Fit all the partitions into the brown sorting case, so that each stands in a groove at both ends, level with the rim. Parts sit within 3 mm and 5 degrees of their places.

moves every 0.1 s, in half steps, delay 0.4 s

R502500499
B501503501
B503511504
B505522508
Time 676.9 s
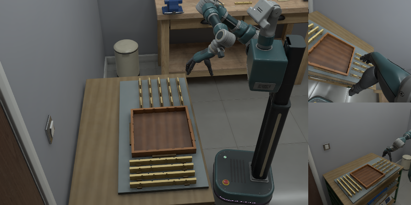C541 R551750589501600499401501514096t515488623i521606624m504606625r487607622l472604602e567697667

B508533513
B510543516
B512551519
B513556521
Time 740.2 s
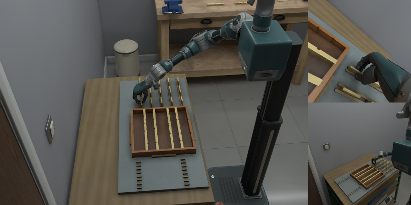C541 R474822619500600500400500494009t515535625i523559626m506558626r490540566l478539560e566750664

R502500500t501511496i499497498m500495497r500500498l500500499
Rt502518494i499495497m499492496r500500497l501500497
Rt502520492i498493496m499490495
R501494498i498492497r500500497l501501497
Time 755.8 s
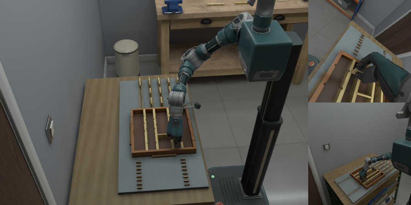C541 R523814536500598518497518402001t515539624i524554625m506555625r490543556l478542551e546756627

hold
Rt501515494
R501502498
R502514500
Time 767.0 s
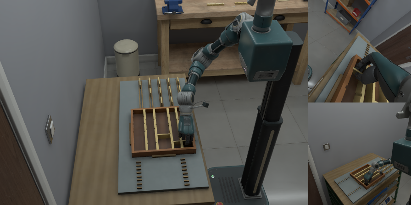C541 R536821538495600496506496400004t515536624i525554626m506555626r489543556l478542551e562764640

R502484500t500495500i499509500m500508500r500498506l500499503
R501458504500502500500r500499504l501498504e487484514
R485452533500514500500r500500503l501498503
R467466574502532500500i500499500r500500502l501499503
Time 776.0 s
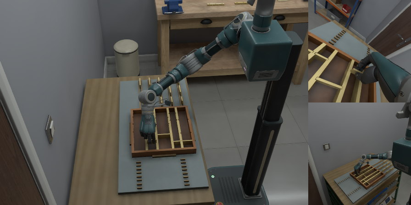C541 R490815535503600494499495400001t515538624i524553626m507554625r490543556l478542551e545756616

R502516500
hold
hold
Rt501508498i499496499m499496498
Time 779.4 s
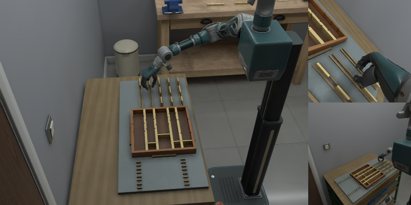C541 R487811644499600498405499468022t515528624i524565625m506565626r490540566l478539560e584744678

R502516516
hold
R503498495500500502500
R503498497
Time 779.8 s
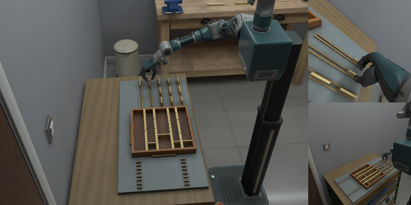C541 R486814665500600500400500492022t515528624i524565625m506565626r490540566l478539560e588741681

hold
hold
hold
hold
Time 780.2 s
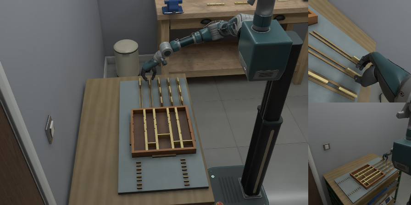C541 R486816667500600500400500493022t515528624i524565625m506565626r490540566l478539560e588742681

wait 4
R501496498
hold
hold
R503498497
R503500497t500501500i500498500m500497499
R501514498t500505500i500495500m500494499
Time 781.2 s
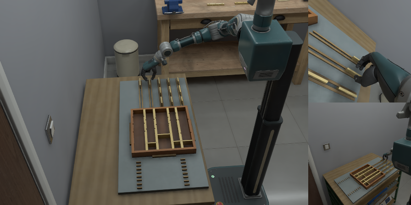C541 R486815667500600500400500493022t515528624i524565625m506565626r490540566l478539560e588742681

R501532498m500494500
R501532496t500504500i500495500m500495500
R501518498t500504500i500495500m500495500
R501506498t500504500i500495500m500495500
Rt500504500i500494500m500495500
Rt500504500i500494500m500495500
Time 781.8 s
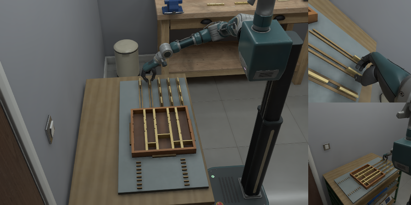C541 R486819667500600500400500493014t515532624i524561625m506560625r490540566l478539560e587744679

Rt500502499i499498499m500499499
Rt501509497i498497498m499497498r500500498l501501499
Rt502515494i498495497m499494496r500500497l501500497
Rt502517494i498493497m499492496
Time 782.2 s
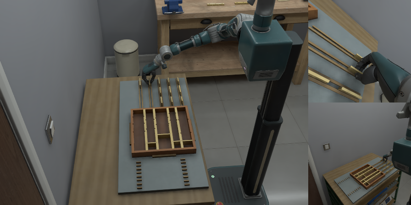C541 R486822667500600500400500493005t515536624i524556626m506555626r490540566l478539560e587745678

Rr500500497l501500497
R503496497r500500497
R503476497i499492497l501501498
R503448495500498500500r500500497l500500498
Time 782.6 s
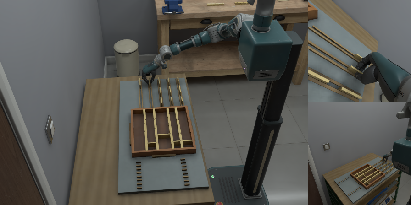C541 R486822667500600500400500493002t515537624i523554625m506554625r490540565l479539558e587745678

R509432469501486498500
R516432432502472493500r500500497l500500498
R520454398504458493500
R521480377506448490500
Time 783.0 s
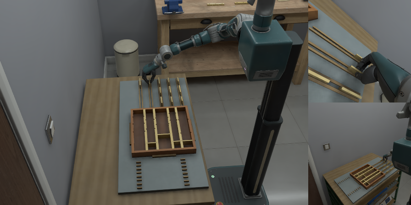C541 R486820666500600500400500493001t515538624i523554625m506554625r490540561l479539555e587745679

R525496368508446490500r500501498l500501499
R525498368508444492500
R527498370506444492500
R527498368507446494500r499502499l500501499
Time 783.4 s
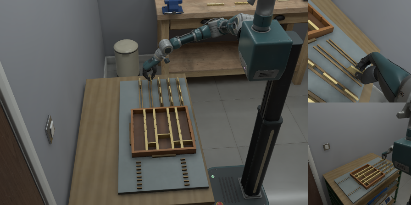C541 R488807654503600502403503474001t515538624i524554625m506554625r490540558l479540553e587739682

R527500368509446496500
R527498368511444495500
R527498370511444495500
R529498369510446498500
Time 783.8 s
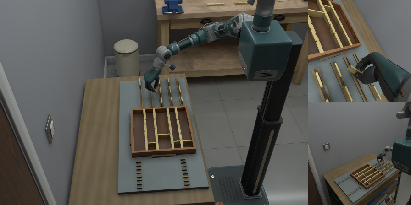C541 R493807626507599510423512438001t515538624i524554625m506554625r491541557l479541552e578744676

R530500371510446500500
R528500373510448500500
R523508395508458500500
R518516425506470500500
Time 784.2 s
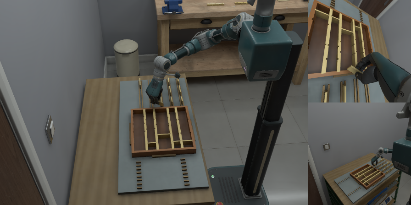C541 R499807598505598520455520413001t515538624i524554625m506554625r490542556l478541551e566751663

R511514462502484501500
R505504488500494502500
hold
hold
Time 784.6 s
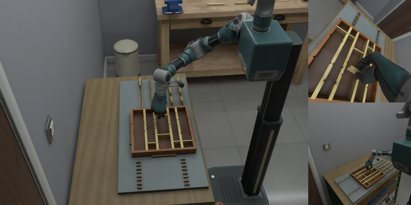C541 R503808572496596528490527404001t515538624i524554625m506554625r490542556l478541551e554755646

hold
Rt501515494r500501500
R501500498
hold
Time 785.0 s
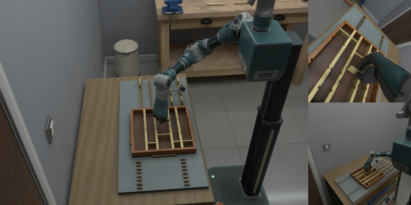C541 R505810568493595529497529404001t515538624i524554625m506554625r490542556l478541551e553755643

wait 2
R502510500494498500500
R502518500487496499500
R503516497
R506508492498498499500
R504502493497498495500
